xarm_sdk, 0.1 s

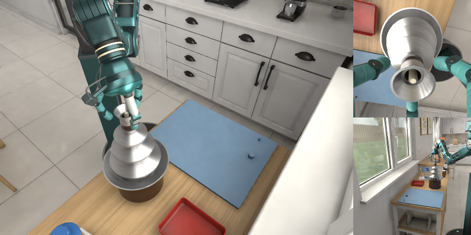R -5 -549 349, -1 1 -100, -36 93 2, 69, tips 0 -43 152, 37 21 153, -37 22 153. Base. Camera 29 -981 750, 16 69 -71, 98 -22 0
arm.set_servo_cartesian([-5.2, -548.9, 349.1, 179.0, -0.2, -158.9])
arm.set_gripper_position(399)
arm.move_thumb(0.0, -43.0, 152.3)
arm.move_index(37.1, 21.4, 152.9)
arm.move_middle(-37.4, 21.6, 152.6)
base.move(0.0, 0.0, 0.0)

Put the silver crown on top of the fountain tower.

arm.set_servo_cartesian([-5.0, -548.7, 379.9, 181.4, -1.2, -157.9])
arm.set_gripper_position(471)
arm.move_thumb(0.0, -51.0, 152.3)
arm.move_index(44.1, 25.4, 152.9)
arm.move_middle(-44.4, 25.6, 152.6)
base.move(-0.1, 0.0, 0.0)
